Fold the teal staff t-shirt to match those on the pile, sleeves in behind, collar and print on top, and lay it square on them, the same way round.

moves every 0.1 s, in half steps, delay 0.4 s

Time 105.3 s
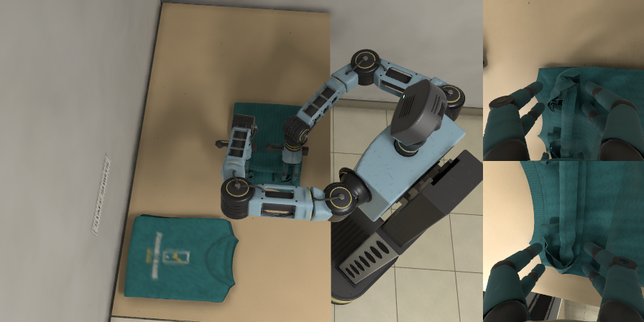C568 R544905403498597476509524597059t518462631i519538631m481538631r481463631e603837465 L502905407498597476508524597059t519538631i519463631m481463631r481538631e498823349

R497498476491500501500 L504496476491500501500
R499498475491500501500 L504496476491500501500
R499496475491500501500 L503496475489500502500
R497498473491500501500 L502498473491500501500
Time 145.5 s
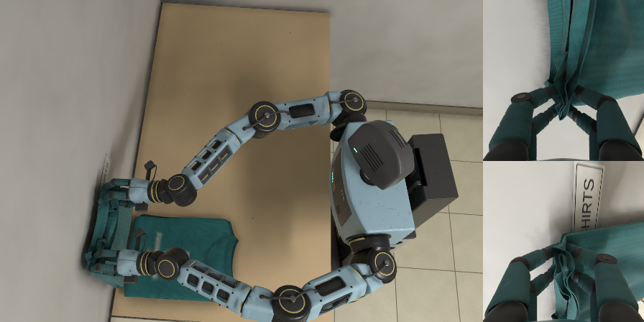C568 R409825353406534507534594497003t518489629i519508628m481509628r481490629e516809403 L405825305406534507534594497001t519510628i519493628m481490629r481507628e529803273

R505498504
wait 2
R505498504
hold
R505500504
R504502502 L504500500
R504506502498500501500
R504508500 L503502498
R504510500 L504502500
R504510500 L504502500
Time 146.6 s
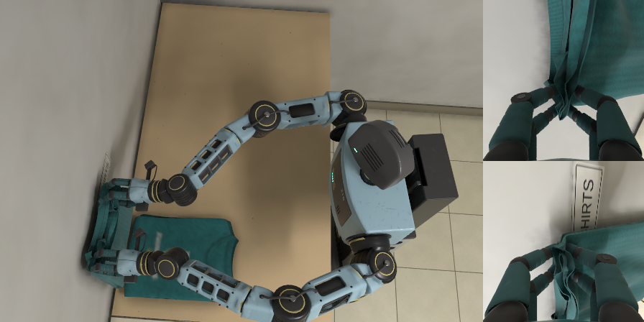C568 R409826354406534507534594497003t518489629i519508628m481509628r481490629e516809404 L405825305406534507534594497001t519510628i519493628m481490629r481507628e529803273

R506512501 L506504499
R506512501 L506506499
R507512503 L507508500
R506514501 L507510500499500498500
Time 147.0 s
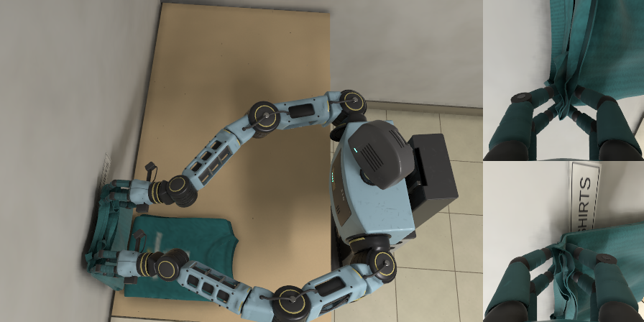C568 R409827353406534507534594497003t518489629i519508628m481509628r481490629e516810404 L405826305406534507534594497001t519510628i519493628m481490629r481507628e529804273

R508516502 L507514500e498500504
R510516501499500498500 L508516502499500498500
R511518503501500497500 L510518501499500498500
R511520503500500496500 L513520501501500497500
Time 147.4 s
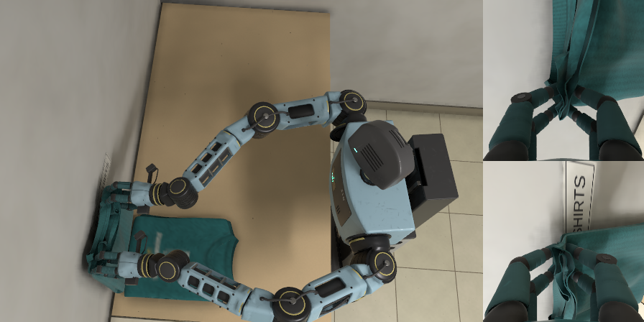C568 R410830353406534507534594497003t518489629i519508628m481509628r481490629e516811404 L406827304406534507534594497001t519510628i519493628m481490629r481507628e529804272

R513522501500500496500 L514520500500500496500
R515522502500500496500 L515520502500500496500
R520520502499500494500 L519520500499500494500
R524520501499500494500 L524520501499500494500
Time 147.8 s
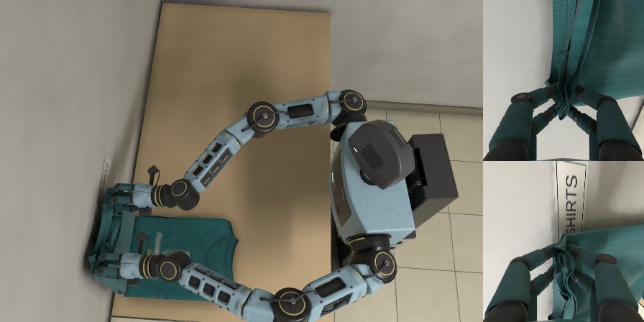C568 R411833352407535507535594497003t518489629i519508628m481509628r481490629e515812404 L407831304407535507535593497001t519510628i519493628m481490629r481507628e529804271

R529518501499500491500 L531520500499500491500
R533520500498500489500 L538520500500500488500
R534520502497500488500 L539522499500500488500
R536524501499500487500 L539522499500500488500
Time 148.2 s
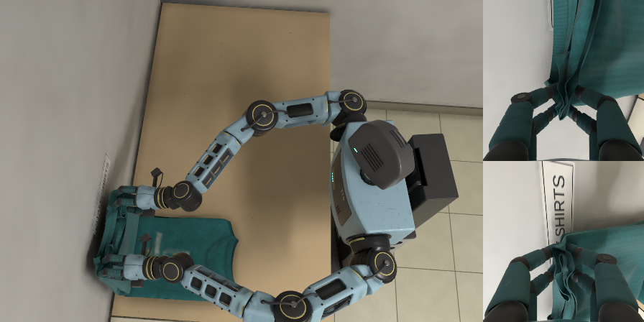C568 R413838352408538507538592497003t518489629i519508628m481509628r481490629e515813406 L409835304408538507538592497001t519510628i519493628m481490629r481507628e530804270

R536524501500500488500 L538526500497500488500
R538528500499500487500 L540528501499500487500
R539528502499500487500 L540530501499500487500
R539530502499502487500 L542530500499500487500
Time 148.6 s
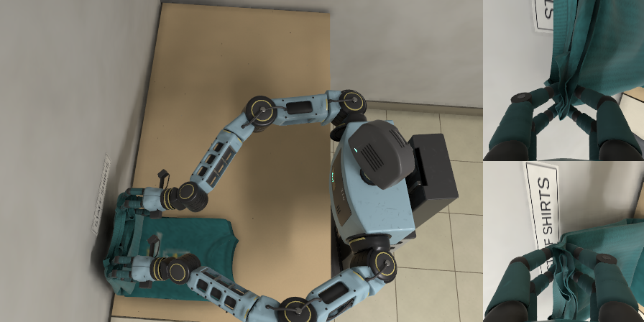C568 R418842352410544506544590496003t518489629i519508628m481509628r481490629e514812409 L415839303411544507544590497001t519510628i519493628m481490629r481507628e533804266

R540530501499502487500 L540532501498500485500
R540530501498500485500 L540532501498500485500
R540530501498500485500 L540532501499500487500
R539532502499500487500 L540532501499500487500
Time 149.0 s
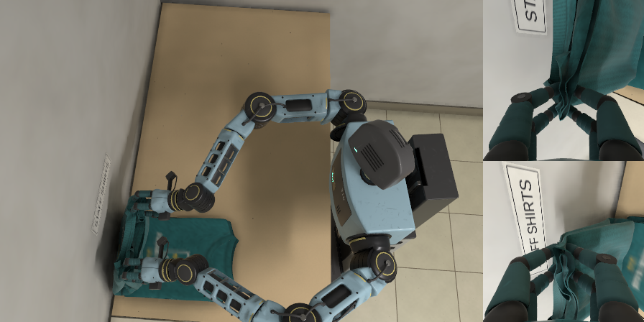C568 R425847351414551506551586496003t518489629i519508628m481509628r481490629e514812412 L422845303414551506551586496001t519510628i519493628m481490629r481507628e535803262

R540532501499500487500e499504506 L540532501499502487500
R538532500499500487500e499502503 L539532499499500487500e507498493
R538530500499502487500 L539530499499500487500
R538530500499500487500 L539530499499500487500
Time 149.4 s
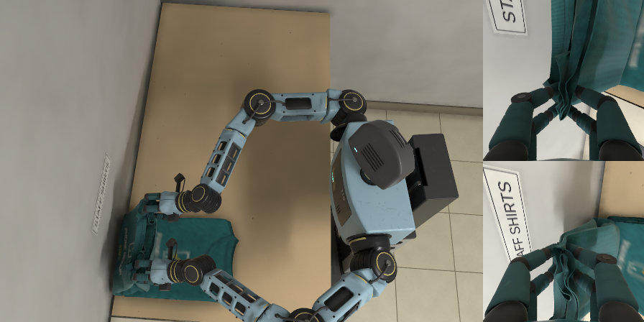C568 R432853351419558506558581495003t518489628i519508628m481509629r481490629e514813415 L429851302419558506558582495001t519510628i519493628m481490629r481507628e537803260

R537530503499500487500 L539532499499500487500
R536530501499500487500 L538530500499500487500
R536530501499500487500 L536530501499500487500
R533530500499500487500 L536530501499500487500
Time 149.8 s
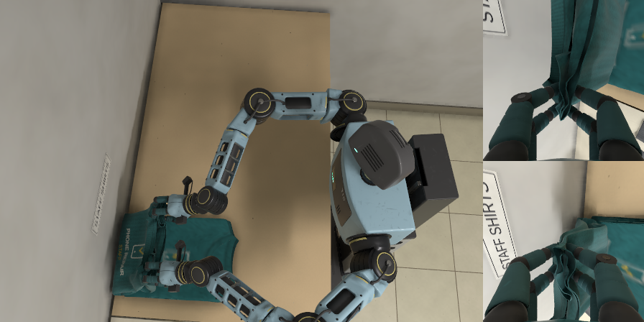C568 R438859350423564505564577495003t518489628i519508628m481510629r481490629e513814416 L436857302424564505564577495001t519510628i519493628m481490629r481507628e540803257

R533528500499500487500 L535528499499500487500
R533528500500502488500m500469479 L533526500499500487500
R532526501500502488500 L533526500499500487500
R532526501500500488500 L532526501500500488500
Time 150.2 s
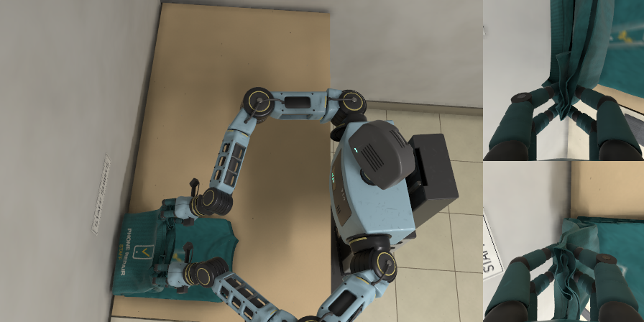C568 R445865350429570505570571495003t518489628i519508628m481510629r481490629e513815418 L442863301429570505570571494001t518511628i519493628m481490629r481507628e541804255

R529524501499500487500 L529524501500500488500e502516492
R529524501500500488500 L529524501500500488500e502518492
R526522500498500489500 L528524499498500489500e500514496
R526520500498500489500 L526520500498500489500e501508497
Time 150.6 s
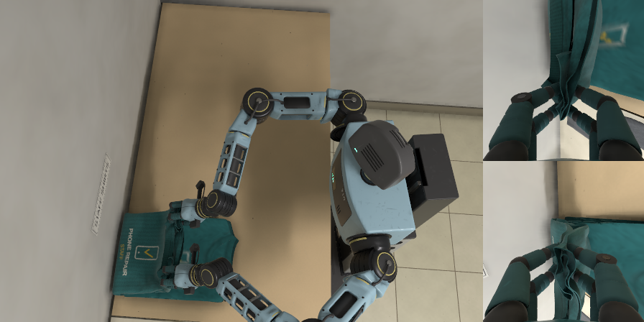C568 R450870350434575505575566494003t518489628i519508628m481510629r481491629e513817418 L448868301434575505575566494001t518511628i519493628m481490629r481508628e542804254

R524518501498500489500 L524520501499500491500
R523518502499500491500 L523518502499500491500
R520516502499500491500 L522516501499500491500
R520516502499500491500 L519514500499500491500
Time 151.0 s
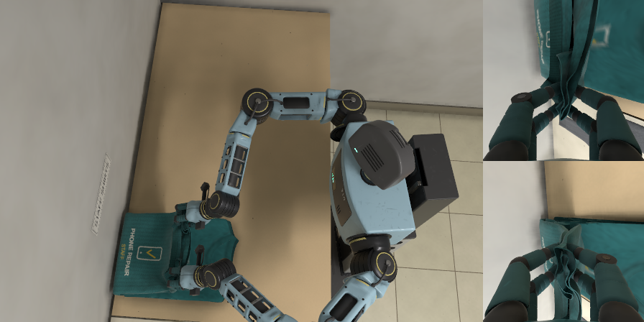C568 R455875350439579504579561494003t518489628i519508628m481510629r481491629e513819419 L453873301440580504579561494001t518511628i519493628m481490629r481508628e543807252

R517514501500500493500 L519514500500500493500r500471480
R515514502500502493500 L517512501499500494500
R513508501 L513508501
R508504502
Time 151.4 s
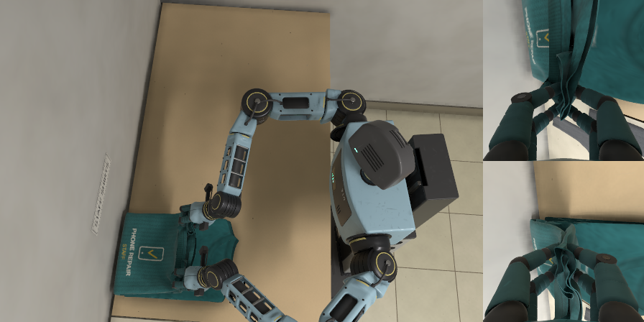C568 R459878349444583504582556494003t518489628i519508628m481510629r481491629e513820420 L457876301444583504583556494001t518511628i519494628m481490629r481508628e544808252

L504500502501500497500
hold
hold
hold
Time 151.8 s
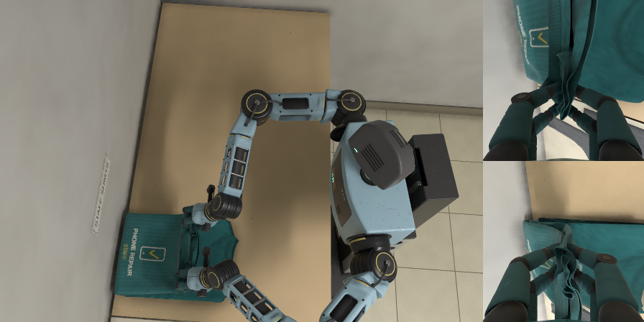C568 R461881349447585504584553493003t518489628i519508628m481510629r481491629e513821419 L459879300447584503584553494001t518511628i519494628m481490629r481508628e544808251

hold
hold
R501498502
hold
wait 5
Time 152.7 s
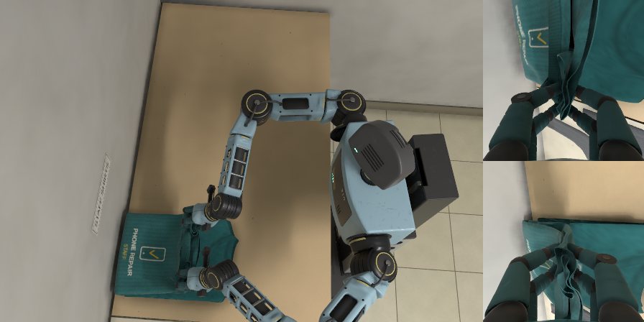C568 R461881349447585504584553493003t518489628i519508628m481510629r481491629e513821419 L459879300448585504585553494001t518511628i519494628m481490629r481508628e544808251

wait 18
R506502501499498498500 L507502503499502498500
R510504501499498494500 L511506503
R514508500 L515510502500502496500
R517510501499500491500 L517512501499500494500
R520512502499500491500 L521514499499500491500
R522514501498500489500 L523516500498500489500
R524518501498500489500 L524518501500500488500
R524518501500500488500 L524520501500500488500
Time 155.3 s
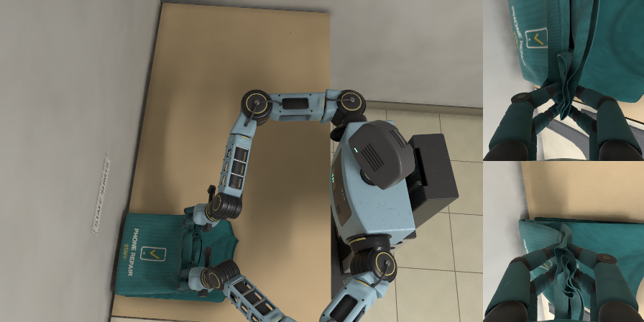C568 R463882349449586503586551494003t518489628i519508628m481510629r481491629e513822420 L461880301449586504586551493001t518511628i519494628m481491629r481508628e544808251

R524518501499500487500 L526522500499500487500
R526520500499500487500 L526524500498500485500
R525520503498502485500 L526524500498500485500
R525522503499502484500 L524522501498500485500
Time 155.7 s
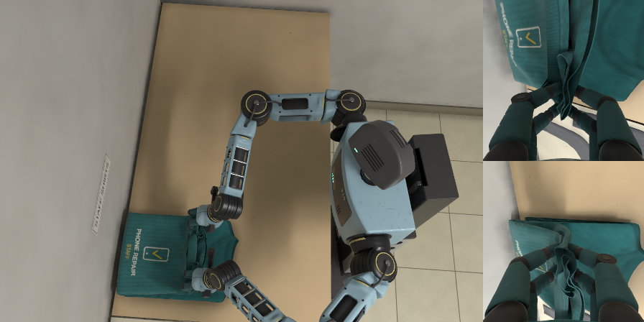C568 R466885349455589503589545494003t518490628i519509628m481510629r481491629e513823420 L464883300454589504589546493001t518511628i519494628m481491629r481508628e544809251

R523520502499500484500 L524522501498500485500
R522520501499500484500 L524522501499500484500
R522518501499500487500 L522522501500500486500
R520516502499500487500 L520520502499500487500
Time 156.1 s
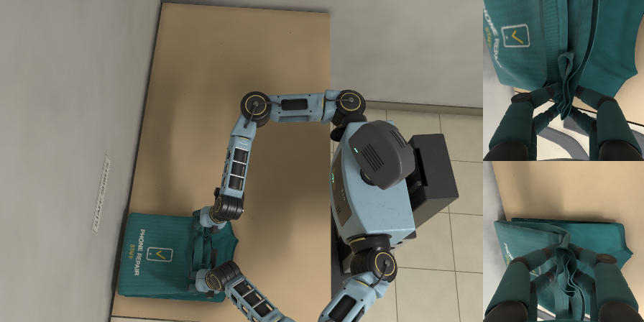C568 R471889348463593502592538493003t518490628i519509629m481510629r481491629e513825420 L469888300462593503592538492001t518511629i519494627m481491629r481508628e544810251

R517514501499500487500 L517516501499500487500
R515514502499500487500 L515514502498500489500
R513512501498500489500 L513512501499500491500
R511510503499500491500 L512510500499500491500
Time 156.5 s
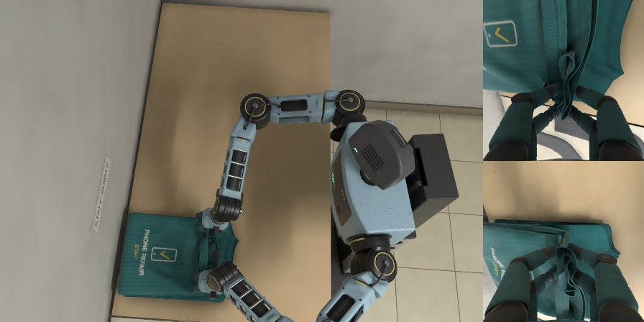C568 R474893348471596502595529493003t518490628i519509629m481511630r481491628e513828420 L473892300471596502595529492001t518511629i519494627m481491628r481508629e543811251

L508506502
hold
hold
hold
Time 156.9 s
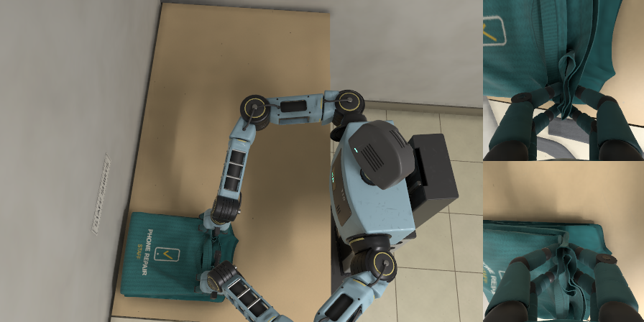C568 R477895348478598501597522493003t518490628i519509629m481511630r481492628e513829420 L475895300477597502597523492001t518511629i519494627m481491628r481508629e541812252

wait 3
L503498501
R506500501 L506498501
R508500502 L507500500501498497500
R513500501499500498500 L510500501500498496500
R513502501500502496500 L513502501500500496500
R515502502499502494500 L515502502500500496500
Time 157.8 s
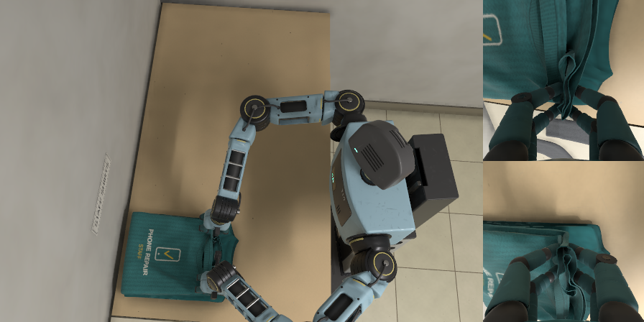C568 R477896348480598501598520493003t518490628i519509629m481511630r481492628e513830419 L476896300479598502597521492001t518511629i519494627m481491628r481508629e541812253

R515502502500500493500t500519490 L517502501499500494500e498494504
R517502501 L516502499499500494500
R514502500499500494500 L514500500499500494500
R513502501 L514500500i500527482
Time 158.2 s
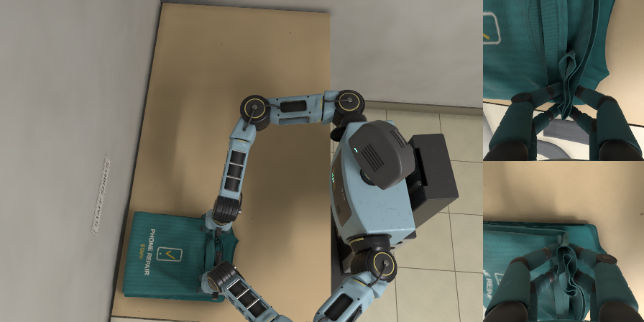C568 R479896348480598501598520493003t518490628i519509629m481511630r481492628e513830420 L477896300481598501598519493001t518511629i519494627m481491628r481508629e541812253

R511502503500500496500 L513500501500500496500
Ri500469479
R506500501m500467478
hold
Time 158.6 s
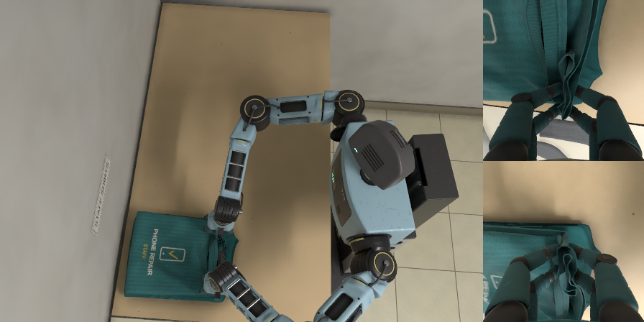C568 R481897348484599501598516493003t518490628i519509629m481511630r481492628e513831420 L480897299484599501598516492001t518511629i519494627m481491628r481508629e541812253

hold
hold
hold
hold
hold
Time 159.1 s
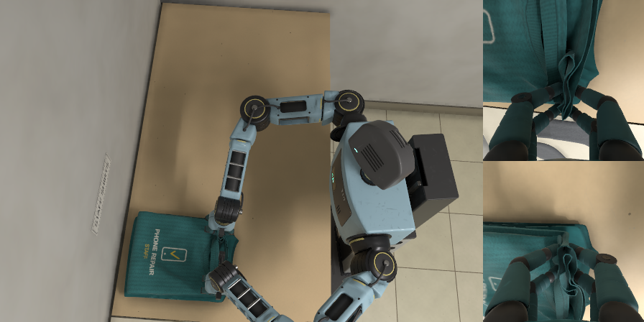C568 R482897348485599501599515493003t518490628i519509629m481511630r481492628e513831420 L481897299486599501599514492001t518511629i519494627m481491628r481508629e541812252

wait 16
R504498502499500498500t500517492i500473483m500471481r500526484 L503498501501500497500t500482491i500524485m500527484r500473483
R504498502500500496500t500507498i500487493m500485492r500512494 Lt500492497i500510495m500513494r500488494
Rt501496502i500503500m500501499r500496501 L503498501500500496500t500503501i500494502m500497501r500504501
R501498502500500496500t501490503i500510502m500509501r500489503 L504498502500500496500t500508502i500487503m500489502r500511502
R501498502500500496500t501489503i500511502m500510501r500487503 L504498502500500496500t500510502i500485504m500488503r500513502
R501498502500500496500t500489501i500512501m500511501r500486502 L502498503500500496500t500510502i500485503m500486503r500513502
R504498502500500496500t500495501i500506501m500506501r500493501 L501498502500500496500t500505501i500493501m500493501r500507501
R504498502500500496500t500497500i500505500m500504500r500496500 L501496502500500496500t500504500i500495500m500495500r500504500
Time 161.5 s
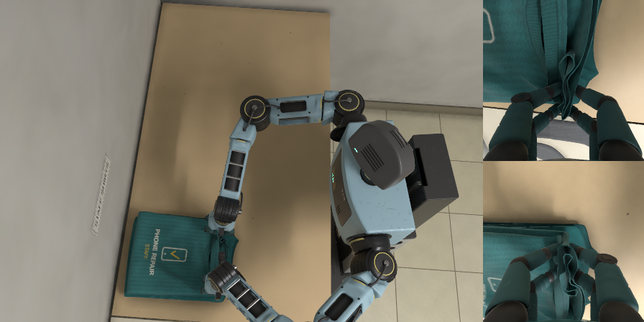C568 R483897348487599501599513493006t518489629i519511629m481512630r481491628e513831420 L481897299487599501599513493003t518512629i519493628m481490629r481509629e541812253

R504498502499500494500i500502500m500502500 L501496502500500496500
Rt500497500i500503500m500503500r500497500 L501496502500500496500t500503500i500496500m500497500r500503500
R501498502500500496500m500503500 L503498501499500494500r500503500
R501498502500500496500t500496500i500504500m500504500r500496500 Lt500504500i500496500m500496500r500505500
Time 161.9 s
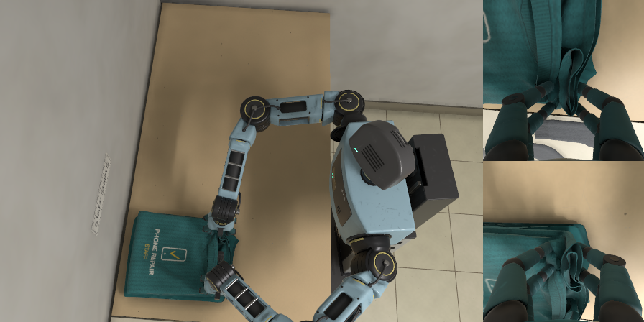C568 R483897348490599501599510493030t519477631i519523631m481522631r481477631e513831419 L481897299490600501599510493029t518523632i519478631m481477632r481522631e540812253

R503498501500500496500 L504498502500500496500
R504496502500500496500t500496500i500505500m500505500r500495500 L502498503500500496500t500504500i500495500m500495500r500505500
R504496502500500496500 L502498503500500496500
R502498503500500496500t500495500i500505500m500505500r500495500 L503498501500500496500t500504500i500495500m500495500r500504500
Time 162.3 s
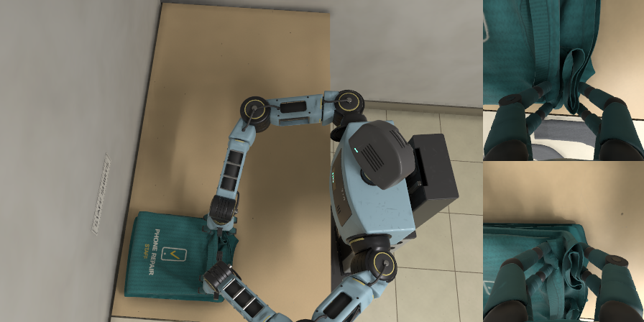C568 R483897348493600500599507493035t519474631i519525631m481525631r481475631e513832419 L481897299494600501600507493035t518526631i519475631m481475631r481525631e540812254

R501498502500500496500 L503498501500500496500
R503498501500500496500t500495500i500505500m500505500r500495500 L503498501500500496500t500505500i500495500m500495500r500505500
R503498501500500496500 L502498503500500496500
R504498502500500496500t500496500i500505500m500505500r500495500 L501496502500500496500t500505500i500494500m500495500r500505500
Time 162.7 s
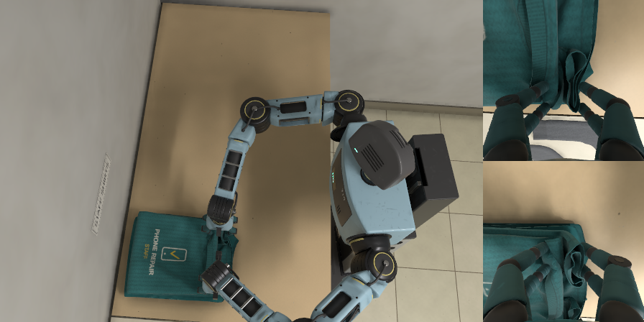C568 R483897348496600500600504493043t519470631i519530631m481530631r481470631e513832419 L481897299496600501600504492043t518530631i519471631m481471631r481530631e539812255

R502498503500500496500 L501496502500500496500i500496500
R502498503500500496500t500496500i500505500m500505500r500495500 L503498501500500496500t500504500i500495500m500495500r500505500
R503498501501500494500 L504498502500500496500i500496500
R503498501501502494500t500495500i500505500m500505500r500495500 L504498502500500496500t500504500i500495500m500495500r500505500
